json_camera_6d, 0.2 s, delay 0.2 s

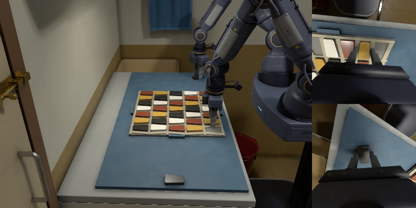R 227 -155 1576, 1 88 48, 48 41 -78, 35. L 223 63 1159, 1 88 48, -5 48 -88, 40. Base. Camera 650, -2 -88 -48
{"right": {"position": [0.227, -0.155, 1.576], "rotation": [0.878, -0.239, 0.416, 0.479, 0.411, -0.776], "gripper": 0.035}, "left": {"position": [0.223, 0.063, 1.159], "rotation": [0.999, 0.012, -0.052, -0.051, 0.477, -0.877], "gripper": 0.040}, "base": [0.000, 0.000, 0.000]}

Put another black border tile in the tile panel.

{"right": {"position": [0.227, -0.177, 1.561], "rotation": [0.881, -0.238, 0.408, 0.472, 0.418, -0.776], "gripper": 0.025}, "left": {"position": [0.220, 0.048, 1.147], "rotation": [1.000, -0.002, -0.030, -0.025, 0.477, -0.879], "gripper": 0.040}, "base": [0.000, 0.000, 0.000]}
